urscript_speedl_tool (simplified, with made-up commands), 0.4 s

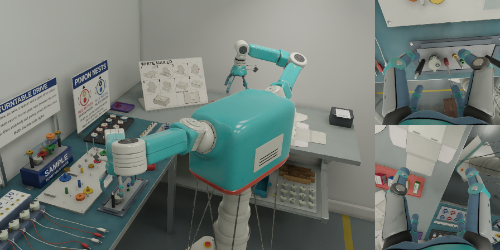R 292 681 1755, -2 100 0, -71 -1 -70, 126, tips 0 -73 123, 72 0 123, 0 72 123, -72 0 123. L -231 851 1097, 0 100 0, -39 0 92, 99, tips 0 58 123, 51 0 123, 0 -55 123, -55 0 123. Base. Camera 925, 2 46 89, 100 -5 0

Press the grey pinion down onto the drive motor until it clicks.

right: speedl(in_tool([0.000, 0.000, 0.000, 0.00, 0.00, 0.00]), a=5)
right: rq_move(0)
right: set_thumb([0.000, 0.000, 0.000])
right: set_index([0.000, 0.000, 0.000])
right: set_middle([0.000, 0.000, 0.000])
right: set_ring([0.000, 0.000, 0.000])
left: speedl(in_tool([-0.001, -0.001, 0.008, 0.00, 0.00, -0.05]), a=5)
left: rq_move(80)
left: set_thumb([0.000, -0.012, 0.000])
left: set_index([-0.014, 0.000, 0.000])
left: set_middle([0.000, 0.014, 0.000])
left: set_ring([0.014, 0.000, 0.000])
set_base([0.000, 0.000, 0.000])
